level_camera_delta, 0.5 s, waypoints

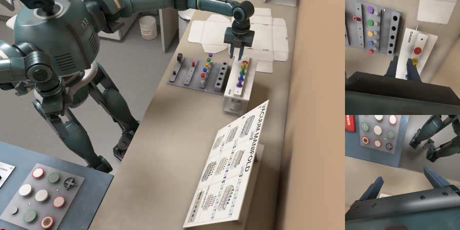R -355 684 529, -1 100 -1, -15 0 99, 110. L 237 808 934, 0 100 0, 95 0 -31, 25. Base. Camera 992, -3 79 61, 100 4 0

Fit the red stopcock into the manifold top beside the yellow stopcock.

R500500500 L352577608500500501500 B500500500
